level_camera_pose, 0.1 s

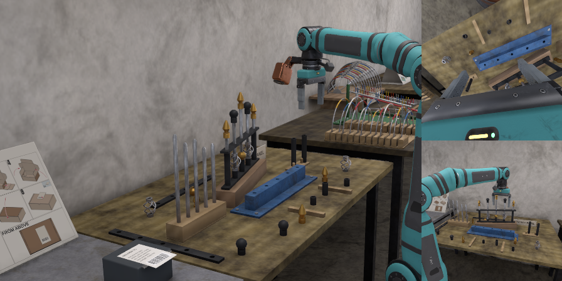R 343 325 1874, 0 100 0, -69 0 -73, 110. Base. Camera 1410, -1 23 97, 100 3 0
R586581718500600500431500427110 B500500500

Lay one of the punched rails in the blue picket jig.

B500559500
